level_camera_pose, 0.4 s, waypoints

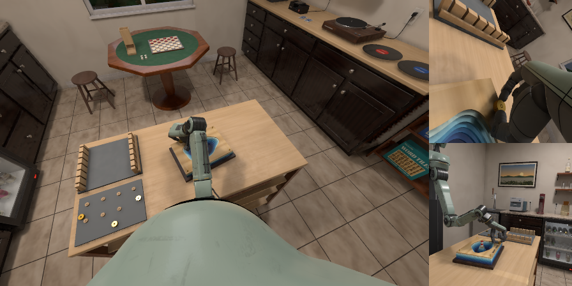R -187 733 556, 5 97 24, -92 -5 38, 8, tips 20 37 128, 26 74 130, 8 54 76, -14 51 68. Base. Camera 796, 0 81 59, 100 0 0
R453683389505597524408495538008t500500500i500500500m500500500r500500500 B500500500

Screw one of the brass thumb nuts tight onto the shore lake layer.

R454684389506598521411496545000t507521489i502480489r500499500
